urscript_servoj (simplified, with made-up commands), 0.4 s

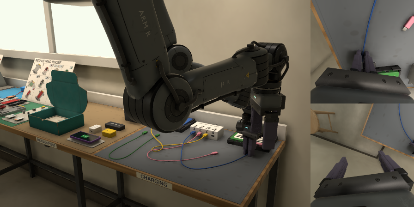R joints 10 -9 -42 87 -1 -100 44, 385 75 214, 0 0 -100, 0 100 0, 94. L joints 15 1 24 52 12 -66 4, 449 393 12, 0 0 -100, -62 78 0, 11. Torso joints 668. Base. Camera 137 -654 526, -4 96 -29, 100 4 -3
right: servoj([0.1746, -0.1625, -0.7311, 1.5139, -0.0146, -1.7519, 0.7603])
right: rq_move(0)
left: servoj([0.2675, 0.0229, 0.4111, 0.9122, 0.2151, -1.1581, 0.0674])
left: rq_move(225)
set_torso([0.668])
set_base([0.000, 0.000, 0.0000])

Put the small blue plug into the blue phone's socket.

left: servoj([0.1863, 0.0055, 0.4131, 1.1086, 0.2409, -1.2719, 0.0516])
left: rq_move(255)
